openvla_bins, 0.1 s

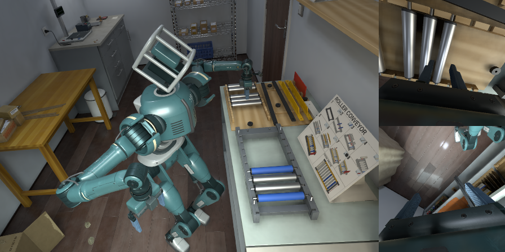R -136 312 891, 12 79 61, 60 -54 59, 110. L 367 -196 1628, 12 79 61, -2 61 -79, 39. Base. Camera 972, -12 -79 -61

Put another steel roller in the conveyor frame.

128 128 128 128 128 128 255 129 132 130 128 128 128 90 128 128 128
